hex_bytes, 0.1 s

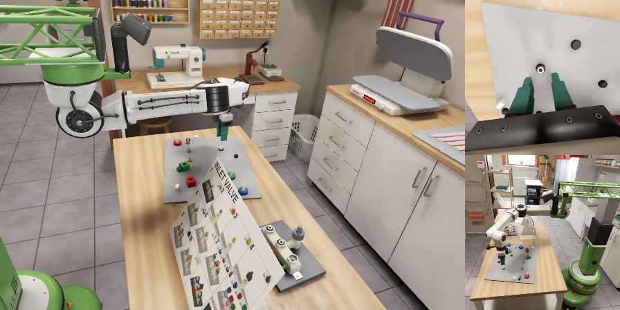R -1 685 1244, 0 100 -1, 44 -1 -90, 32. Base. Camera 769, 4 53 85, 100 -7 0

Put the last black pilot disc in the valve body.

7FA7EF814800800800A85800800800
